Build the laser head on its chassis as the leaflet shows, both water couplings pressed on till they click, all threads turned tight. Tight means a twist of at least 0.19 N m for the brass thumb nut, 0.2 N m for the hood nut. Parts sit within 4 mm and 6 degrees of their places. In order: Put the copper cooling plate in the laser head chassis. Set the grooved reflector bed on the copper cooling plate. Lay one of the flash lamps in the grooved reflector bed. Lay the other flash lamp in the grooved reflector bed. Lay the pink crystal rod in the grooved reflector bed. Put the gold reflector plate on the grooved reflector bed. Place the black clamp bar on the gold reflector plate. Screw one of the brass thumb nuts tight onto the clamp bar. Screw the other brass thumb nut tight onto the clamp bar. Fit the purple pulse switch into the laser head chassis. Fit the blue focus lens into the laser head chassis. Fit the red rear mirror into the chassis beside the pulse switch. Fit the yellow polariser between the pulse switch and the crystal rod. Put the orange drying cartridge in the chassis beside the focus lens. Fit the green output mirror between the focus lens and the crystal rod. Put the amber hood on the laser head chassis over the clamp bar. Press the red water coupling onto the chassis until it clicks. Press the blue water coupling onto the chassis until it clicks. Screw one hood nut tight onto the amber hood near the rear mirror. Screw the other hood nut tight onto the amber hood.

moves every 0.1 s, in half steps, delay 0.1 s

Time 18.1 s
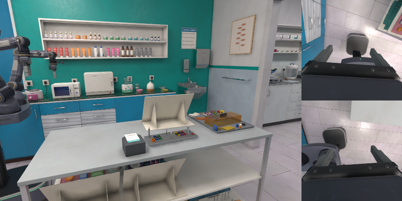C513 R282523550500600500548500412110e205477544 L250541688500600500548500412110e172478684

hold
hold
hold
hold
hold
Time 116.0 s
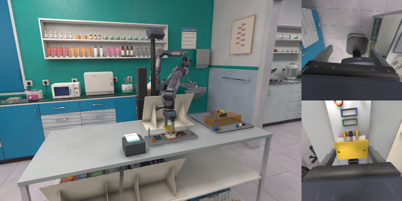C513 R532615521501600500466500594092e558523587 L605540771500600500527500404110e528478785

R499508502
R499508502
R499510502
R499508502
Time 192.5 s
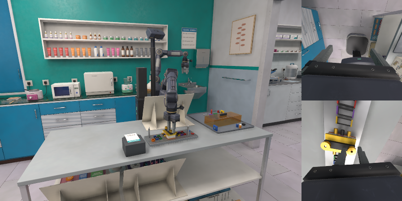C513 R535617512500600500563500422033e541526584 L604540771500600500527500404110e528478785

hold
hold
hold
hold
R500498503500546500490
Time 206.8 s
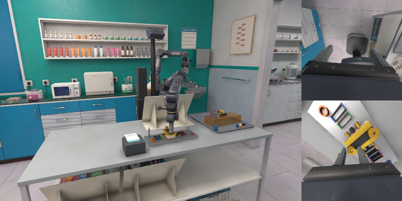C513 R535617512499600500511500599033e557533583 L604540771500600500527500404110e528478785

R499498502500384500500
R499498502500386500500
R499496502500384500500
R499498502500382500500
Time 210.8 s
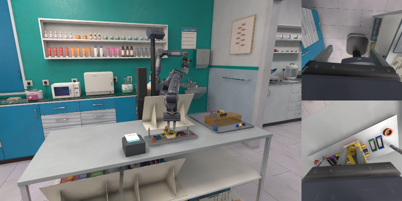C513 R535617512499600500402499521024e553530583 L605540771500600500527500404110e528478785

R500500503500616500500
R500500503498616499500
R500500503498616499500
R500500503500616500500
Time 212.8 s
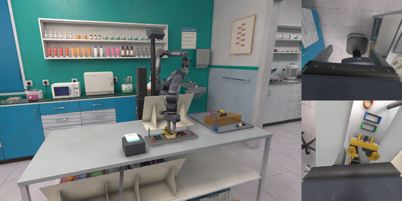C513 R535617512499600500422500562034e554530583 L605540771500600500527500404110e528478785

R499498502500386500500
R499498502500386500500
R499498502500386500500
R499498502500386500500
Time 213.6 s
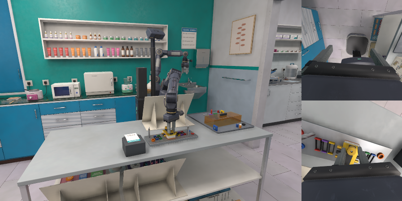C513 R535617512500600500434500425034e548528583 L604540771500600500527500404110e528478785

R499498502500388500500
R499498502500388500500
R499498502500386500500e490500500
R500498503500394500483
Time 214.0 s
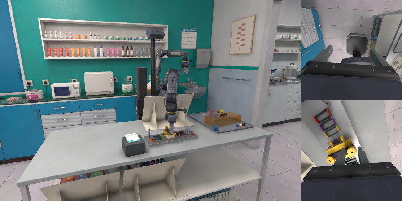C513 R535617512500600500519500402034e544527583 L604540771500600500527500404110e528478785

R500498503500432500500
R499498502500472500500
hold
hold
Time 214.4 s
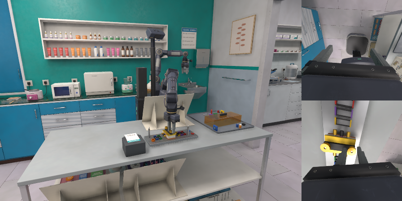C513 R535617512500600501556500417025e543527583 L604540771500600500527500404110e528478785

R499500502498500499500
hold
R499500502500500500490
hold
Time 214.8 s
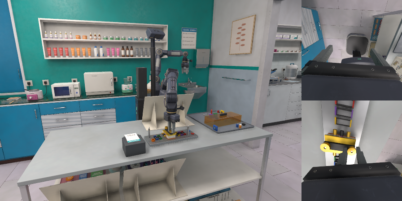C513 R535617512500600500556500417025e543527583 L604540771500600500527500404110e528478785

hold
R499500502500542500500
R499500502500584500500
R499500502500604500500
R499500502500606500500
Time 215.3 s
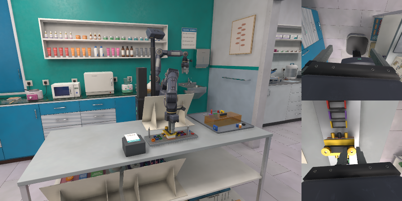C513 R535617512500600500532500405025e544527583 L604540771500600500527500404110e528478785

R499500502500604500500
R499500502500606500500
R498500503500606500500
R498500503500606500500
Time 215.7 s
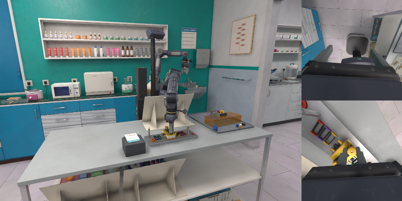C513 R535617512500600500457500409025e547528583 L605540771500600500527500404110e528478785

R498500503500608500500
R498500503500608500500
R498500503500608500500
R498500503500600500500
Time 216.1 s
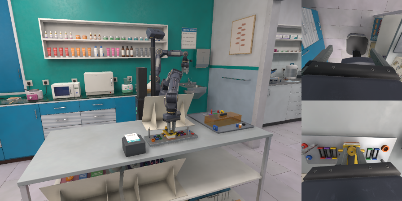C513 R535617512500600500404500473025e551529583 L605540771500600500527500404110e528478785

R498500503500586500500
R499500504500568500500
R499500504500556500500
R499500504500556500500
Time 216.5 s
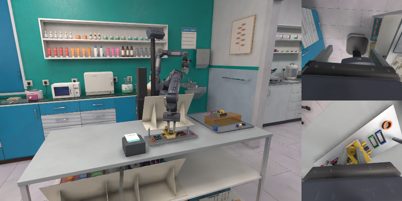C513 R535617512499600500404500529025e553530583 L604540771500600500527500404110e528478785

R499500504500556500500
R499500504500554500500
R500500503500556500500
R500500503501556498500
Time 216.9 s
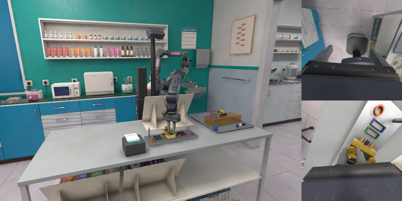C513 R535617512499600500423500564025e554531583 L604540771500600500527500404110e528478785

R500500503501556498500
R500500503500554500500
R499500502500540500500
R499498502500526500500
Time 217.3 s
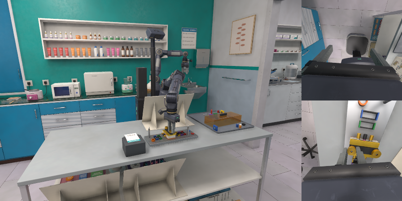C513 R535617512499600500452500588024e555532583 L604540771500600500527500404110e528478785

R497498500500520500500
R499498502500518500500
R499498502500518500500
R499498502500520500500
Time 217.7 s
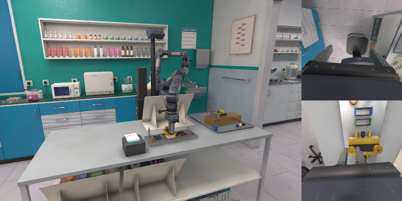C513 R535617512500600500465499594023e555532583 L605540771500600500527500404110e528478785

R499498502500520500500
R498498503500520500500
R498498503500520500500
R498498503500520500500
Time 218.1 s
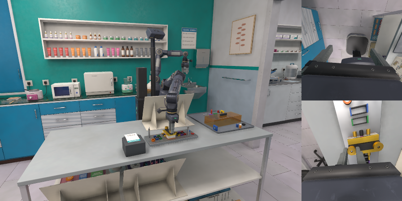C513 R535617512500600500478499597023e556532583 L605540771500600500527500404110e528478785

R498498503500520500500
R498498503500520500500
R499498502500496500500
hold
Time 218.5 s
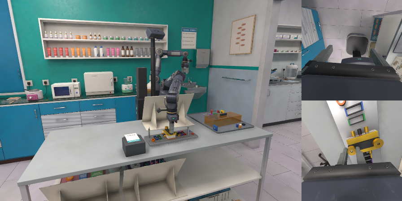C513 R535617512500600500489500599023e556532583 L605540771500600500527500404110e528478785

hold
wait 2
R499498502500498500511
hold
hold
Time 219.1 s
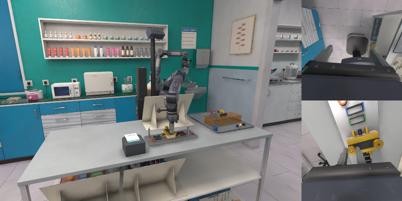C513 R535617512500600500485500599023e556532583 L605540771500600500527500404110e528478785

hold
R499498502500498500500
hold
hold
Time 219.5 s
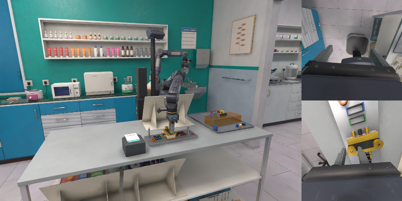C513 R535617512500600500484500599034e556532583 L605540771500600500527500404110e528478785

hold
R502468504500498500500
R507440510500494500520
R532428531498486499500
R558442556500480500500
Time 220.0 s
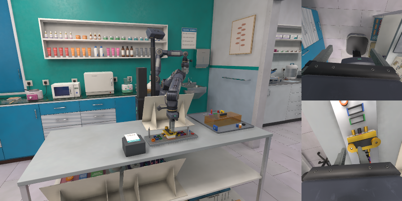C513 R536610513499600500481500598034e558525586 L604540771500600500527500404110e528478785

R579462571500478500500
R584482578500476500500
R583496579501476498500
R583500579503478500500
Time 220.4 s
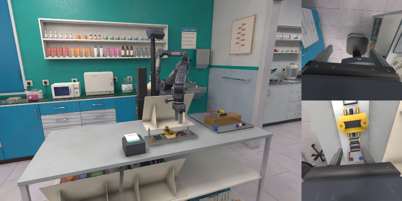C513 R552604528500600499465500594054e568509598 L605541771500600500527500404110e528478785

R583502579502478501500
R583504579500478500500
R583504582500478500500
R581502583500478500500
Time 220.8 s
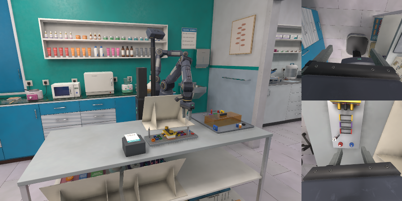C513 R570605544500600500450500587054e573499609 L605540771500600500527500404110e528478785

R582502584501478498500
R582504584501478498500
R582504584500476500500
R579502584500476500500
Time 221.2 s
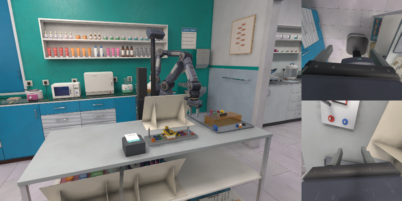C513 R587606561500600500437500578054e576493619 L605541771500600500527500404110e528478785

R581502585501478498500
R579504584501478498500
R580504587500476500500
R577502587500478500500
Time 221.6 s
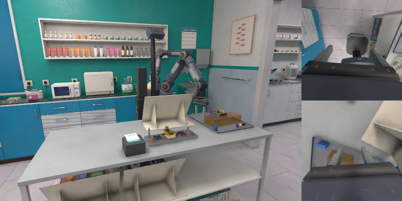C513 R604607578500600500425500566054e578490626 L605541771500600500527500404110e528478785

R575502586500478500500
R576504589501478498500
R573504589501478498500
R573504592500476500500
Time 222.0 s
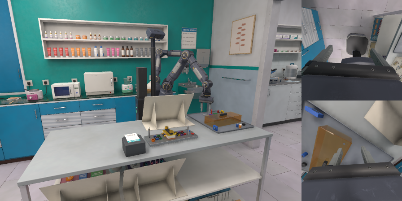C513 R620608596500600500416500554054e583490633 L605541771500600500527500404110e528478785

R570504590500478500500
R567508590500478500500
R559522584501478498500
R547534570501480498500
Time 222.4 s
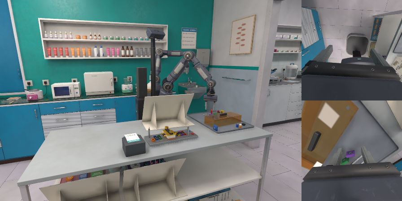C513 R635610615500600499408500539054e591492640 L605541771500600500527500404110e528478785

R528542543500486500500
R510542520500492500500
R499528504
R497510500
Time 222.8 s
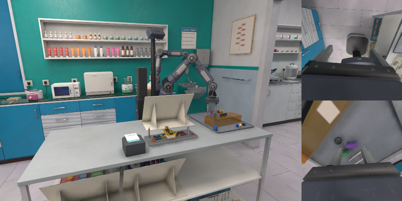C513 R641618623500600500405500531054e597497642 L605541771500600500527500404110e527478785

hold
hold
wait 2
R498498499
hold
